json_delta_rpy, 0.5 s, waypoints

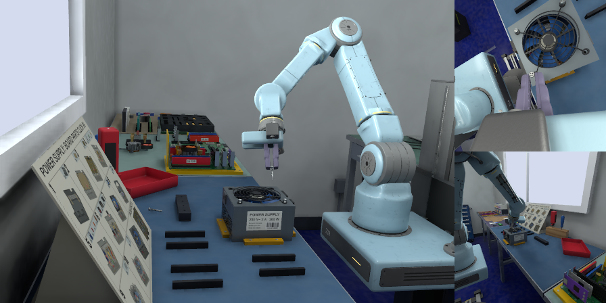R 377 12 147, 7 63 -77, 97 -23 -10, 8. Base. Camera 693 1067 411, -18 -96 -21, -98 17 6

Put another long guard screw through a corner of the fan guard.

{"arm": {"position": {"x": -5.4, "y": 2.3, "z": -13.3}, "rotation": {"roll": -0.3, "pitch": -5.5, "yaw": 3.4}, "grip": 0.08}, "base": {"forward": 0.0, "left": 0.2, "turn_left": 0.0}}
